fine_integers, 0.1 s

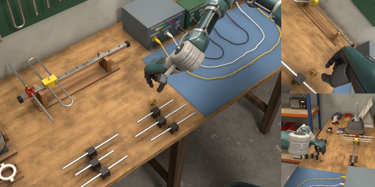R 503 -116 79, 0 -1 -100, 93 -37 1, 7, tips 15 31 125, 15 62 125, 6 44 74, -10 40 66, -21 39 60. Base. Camera 281 762 1086, 19 -63 -76, -96 -30 0
50260,-11569,7865,25965,17540,6,737,1522,3065,12465,1526,6239,12532,612,4366,7437,-964,4018,6620,-2131,3918,5975,0,0,0

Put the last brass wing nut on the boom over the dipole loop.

50173,-11405,5503,25933,17617,-17,728,1516,3047,12389,1488,6278,12535,601,4361,7442,-964,4017,6626,-2098,3913,5899,-4,5,2
